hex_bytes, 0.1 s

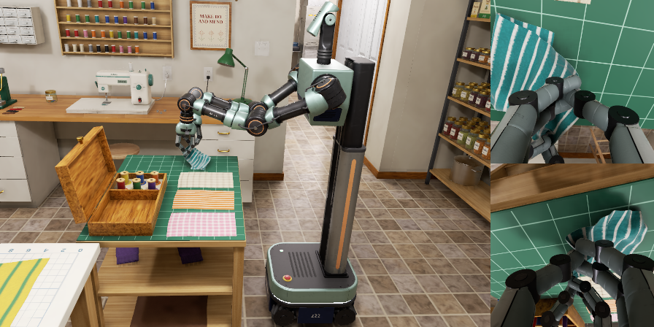R -239 651 1720, -6 93 -37, 99 2 -11, 0, tips 0 3 142, 12 11 145, -12 9 144. L -252 657 1639, -7 100 6, -99 -6 -14, 0, tips 0 -2 143, 12 1 146, -12 -5 144. Base. Camera 1582, 1 40 92, 100 -3 0

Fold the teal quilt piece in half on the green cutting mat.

7F77FA7ED800800800FFF8008008008008008008008008008018067E77F37F87FAFFF800800800800800800800800800800800800
